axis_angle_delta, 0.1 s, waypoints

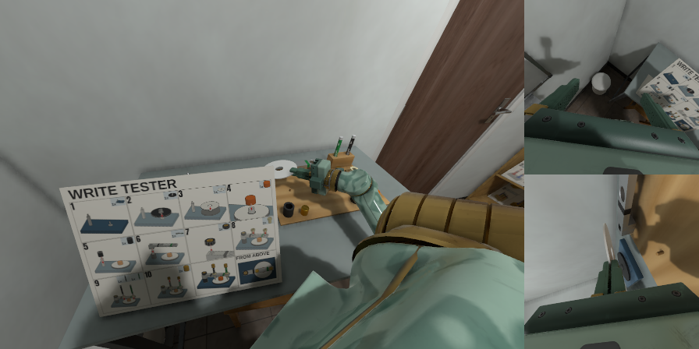R 396 -466 105, 95 20 -23, -22 -4 -97, 2. L 320 391 409, 68 -9 -73, -8 -100 5, 110. Base. Head -43 41. Camera 121 -57 503, 56 -52 -65, -68 -73 0

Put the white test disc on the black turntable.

right position: 2.6 2.4 0.3; rotation: 0.00 0.00 1.00 5.5; gripper: 0.0
left position: 0.0 0.0 0.0
base: 0.0 0.0 0.0
head: 0.4 0.0
